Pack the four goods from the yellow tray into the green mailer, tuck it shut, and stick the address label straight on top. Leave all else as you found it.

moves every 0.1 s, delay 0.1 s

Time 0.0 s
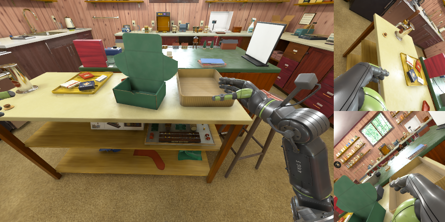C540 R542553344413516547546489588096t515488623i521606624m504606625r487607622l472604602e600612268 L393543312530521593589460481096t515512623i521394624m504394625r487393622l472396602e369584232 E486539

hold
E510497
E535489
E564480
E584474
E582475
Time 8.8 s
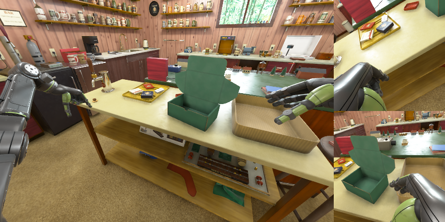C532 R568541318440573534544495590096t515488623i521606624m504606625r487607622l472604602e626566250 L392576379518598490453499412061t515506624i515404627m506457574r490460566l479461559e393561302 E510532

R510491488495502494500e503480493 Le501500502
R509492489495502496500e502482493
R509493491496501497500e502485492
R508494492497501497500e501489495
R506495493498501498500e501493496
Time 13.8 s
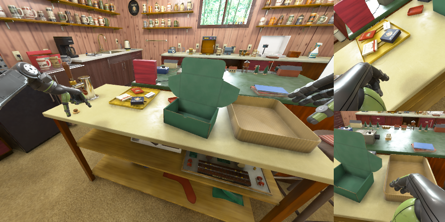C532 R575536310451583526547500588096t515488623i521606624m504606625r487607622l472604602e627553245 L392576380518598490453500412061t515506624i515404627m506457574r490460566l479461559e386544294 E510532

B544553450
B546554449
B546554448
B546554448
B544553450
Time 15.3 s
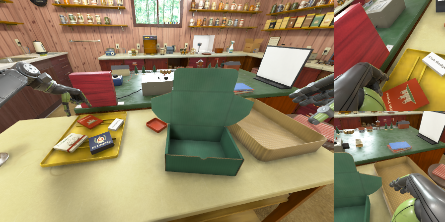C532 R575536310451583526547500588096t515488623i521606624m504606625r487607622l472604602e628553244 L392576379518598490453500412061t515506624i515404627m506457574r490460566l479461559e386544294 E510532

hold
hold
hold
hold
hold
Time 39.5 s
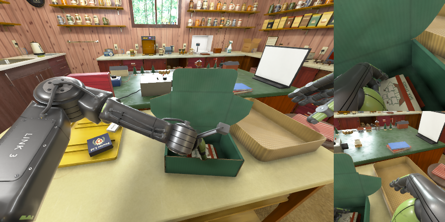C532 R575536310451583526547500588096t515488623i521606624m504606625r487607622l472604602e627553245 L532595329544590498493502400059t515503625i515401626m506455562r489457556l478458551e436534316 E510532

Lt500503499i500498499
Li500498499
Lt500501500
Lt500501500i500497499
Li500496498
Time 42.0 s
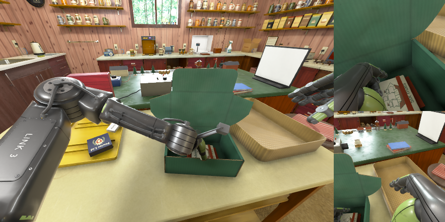C532 R575536310451583526547500588096t515488623i521606624m504606625r487607622l472604602e627553245 L532596329544590498493502400070t515512623i515396624m506457574r490459566l478461559e436534316 E510532

L496480499e496485494
L494470499
L491461499
L486458500500499500500i500501500
L477463499500497500500t500499500i500499500
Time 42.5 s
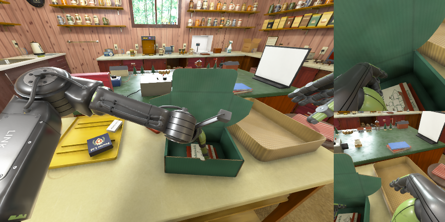C532 R575536310451583526547500588096t515488623i521606624m504606625r487607622l472604602e627553245 L530584329544590499493502400070t515512623i515396624m506457574r490459566l478461559e432527313 E510532

L468471498500495500500e471485485
L459480498500494500500i500497499e465491484
L452487498499492500500e460497483
L449492497499491500500e458502482
L448494497500491500500e457504479
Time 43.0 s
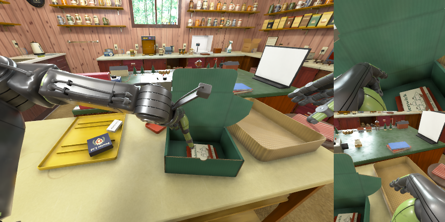C532 R575536310451583526547500588096t515488623i521606624m504606625r487607622l472604602e627553245 L512570328544590502503501400069t515510623i515397625m506457574r490459566l478461559e415521305 E510532

L448495499500492501500e457508477
L448495501499492501500e458511475
L448496504499491500500
L448496506500491500500
L448498508499491501500
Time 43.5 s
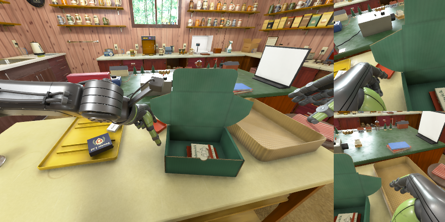C532 R575536310451583526547500588096t515488623i521606624m504606625r487607622l472604602e627553245 L485568329543590509519501402069t515510623i515397625m506457574r490459566l478461559e392526292 E510532

L449499509499491501500
L449501510500491501500
L449502509500491501500e475523471
L449504507500491500500e478525470
L449505506500491500500e480528470
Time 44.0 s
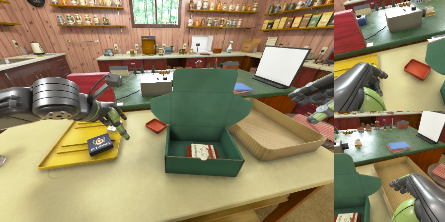C532 R575536310451583526547500588096t515488623i521606624m504606625r487607622l472604602e627553245 L458568334541590515535500406069t515510623i515397625m506457574r490459566l478461559e376539277 E510532

L449507505499491501500e484527472
L450508505499491501500
L455507505500491501500
L462506504500493501500
L473504502500495500500
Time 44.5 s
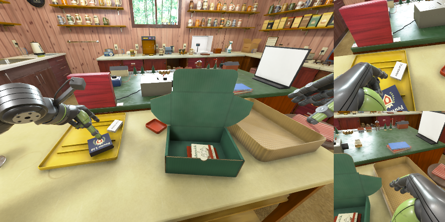C532 R575536310451583526547500588096t515488623i521606624m504606625r487607622l472604602e628553245 L431572338538590520549499413069t515510623i515397625m506457574r490459566l478461559e367554262 E510532

L483502502500497500500
L492501501
L498500500500499501500
hold
L501499500
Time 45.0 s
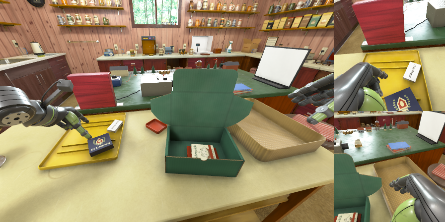C532 R575536310451583526547500588096t515488623i521606624m504606625r487607622l472604602e628553245 L423573338536590522554499416069t515510623i515397625m506457574r490459566l478461559e366558258 E510532

hold
hold
L501499501
L502499501
hold
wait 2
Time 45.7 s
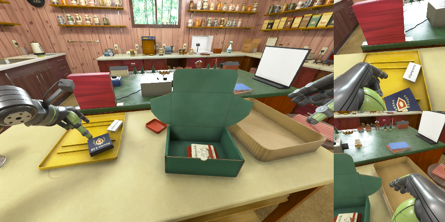C532 R575536310451583526547500588096t515488623i521606624m504606625r487607622l472604602e627553245 L423573339536591522554499416069t515510623i515397625m506457574r490459566l478461559e366558258 E510532

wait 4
L501505500
L503511500
L505519501501500499500
L507526501
L507531501501499500500
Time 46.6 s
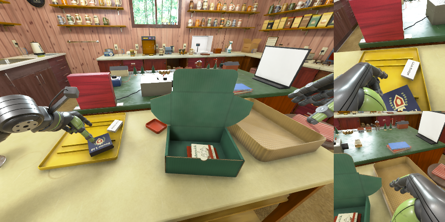C532 R575536310451583526547500588096t515488623i521606624m504606625r487607622l472604602e627553245 L424578339537590523554499416069t515510623i515397625m506457574r490459566l478461559e366559258 E510532

L507531501501499500500
L505527501
L503521500
L502513500
L501507500
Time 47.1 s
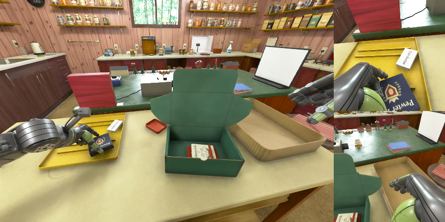C532 R575536310451583526547500588096t515488623i521606624m504606625r487607622l472604602e627553245 L427594340537590524555500417069t515510623i515397625m506457574r490459566l478461559e366560257 E510532

L501504500
hold
Li500498499
Lt500491501i500499500
Li500499500
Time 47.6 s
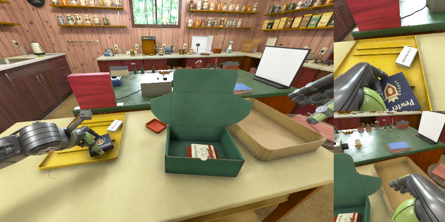C532 R575536310451583526547500588096t515488623i521606624m504606625r487607622l472604602e627553245 L428595340537590525555500417068t515510623i515397625m506457574r490459566l478461559e366560257 E510532

Lt500492501i500499500
Lt500494500
Lt500495500
Lt500495500
Lt500497500i500505501
Lt500492501i500511503m500500499r500500499l501500499
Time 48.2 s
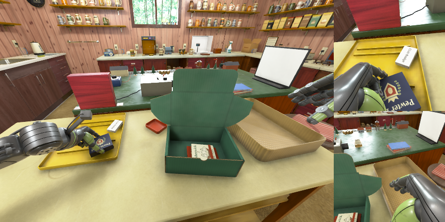C532 R575536310451583526547500588096t515488623i521606624m504606625r487607622l472604602e627553245 L428595340537590524555500417057t515498624i515396624m506457574r490459566l478461559e366560257 E510532

Lt500486500i500516503m500500497r500500497l501500497
Lt500481500i500519503
Lt501481500i500517503m500500497r500500497l501500497
Lt501480499m500500497r500500497l501499497
Lm500500497
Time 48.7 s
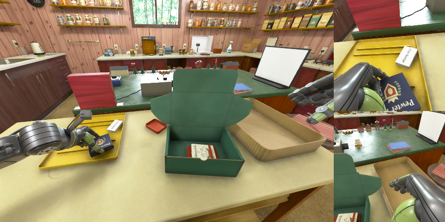C532 R575536310451583526547500588096t515488623i521606624m504606625r487607622l472604602e627553245 L428595340537590525555500417052t515496625i515402626m506457571r490459563l479461556e366560257 E510532

Li500516502m500500497r500500497l500500498
Lt501482499m500500497l500500498
Lm500500497r500499497
hold
L500498500m500499497r500499498l500499499
L500496500
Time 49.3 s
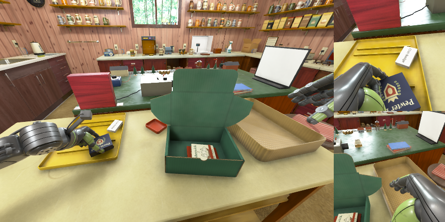C532 R575536310451583526547500588096t515488623i521606624m504606625r487607622l472604602e627553245 L428595340537590525555500417051t515496624i515402626m506456565r490459558l479460553e366560257 E510532

L502489500500501500500
L505480499500502500500m500499499r500499499l500499499
L510471499500504500500
L515463498500506500500
L523462497500508500500
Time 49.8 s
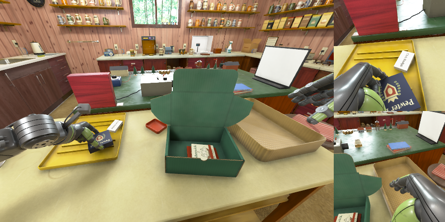C532 R575536310451583526547500588096t515488623i521606624m504606625r487607622l472604602e628553245 L429590339537590524553500415052t515496624i514402626m506455563r490458557l478459551e366559259 E510532

L532467496500508500500
L539472496500508500500e510472525
L545477495500509500500e514468527
L548481493500509499500e517468527
L550487492500508499500e520469528
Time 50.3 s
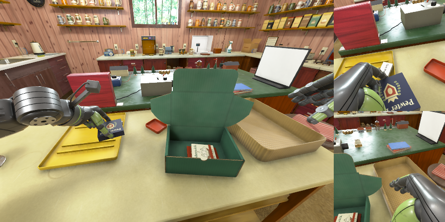C532 R575536310451583526547500588096t515488623i521606624m504606625r487607622l472604602e627553245 L445573337540590518541500409052t515496624i514402626m506455562r490458556l478459551e371546271 E510532

L550489492500508499500
L550493491500509500500
L550496490500509500500
L550499489500509499500
L551500490500508499500e535477526
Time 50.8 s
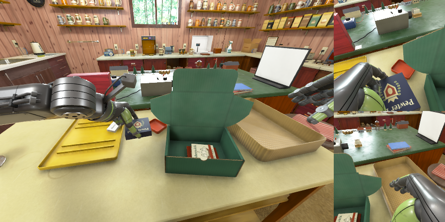C532 R575536310451583526547500588096t515488623i521606624m504606625r487607622l472604602e627553245 L474567332542590511524500403052t515496624i514402626m506455562r490458556l478459551e385531286 E510532

L551500492500508499500e539478524
L551500495500509500500e541482524
L551501497500509500500e542488523
L551501498501509499500e543491521
L550502499501508499500e543494519
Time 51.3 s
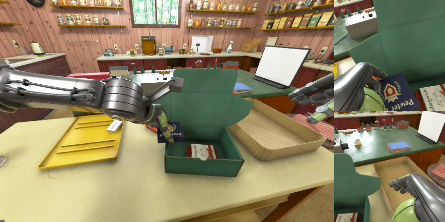C532 R575536310451583526547500588096t515488623i521606624m504606625r487607622l472604602e627553245 L502568328543590504509500400052t515496624i514402626m506455562r490458556l478459551e406521300 E510532

L547501499500508499500t500481499i501515502r499499499e541496516
L542501499500507499500e537498512
L532500499500505499500
L521499500501504500500
L510498500
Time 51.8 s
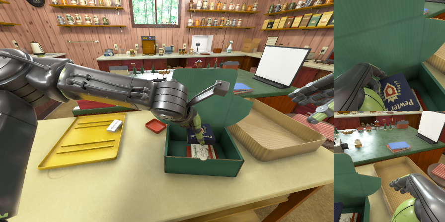C532 R575536310451583526547500588096t515488623i521606624m504606625r487607622l472604602e627553245 L526569327544590498495500400052t514495624i515402626m506455562r490457556l478459551e426519307 E510532

L503499499
L499499499500500499500
hold
hold
hold
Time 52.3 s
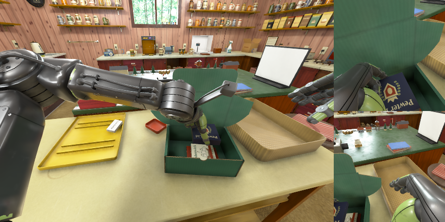C532 R575536310451583526547500588096t515488623i521606624m504606625r487607622l472604602e627553245 L529569327544590497493500400052t514495624i515402626m506455562r489457556l478459551e429519308 E510532

Lt502482500
L497498499
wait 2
L499498499
hold
L499499499
L500502500
L502507502
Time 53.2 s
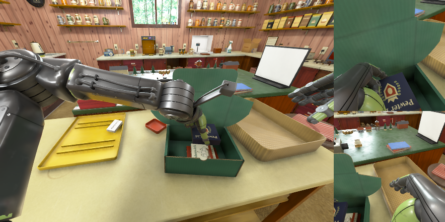C532 R575536310451583526547500588096t515488623i521606624m504606625r487607622l472604602e627553245 L528569327544590497493500400052t514495625i515402626m506455562r489457556l478459551e429519308 E510532

L504514504
L506521505
L507528504e512512508
L507532503t502481499i500514502e513514509
L505532501e511515509
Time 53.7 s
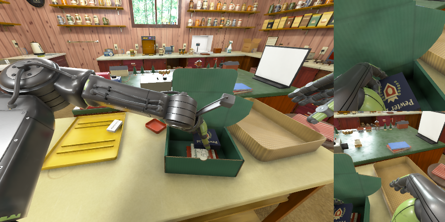C532 R575536310451583526547500588096t515488623i521606624m504606625r487607622l472604602e627553245 L531579330544590497493500400052t514495625i515402626m506455562r489457556l478459551e433524311 E510532

L503529500e509515508
L501522499
L500515499
L499508499
L499508499t500487500i500511502
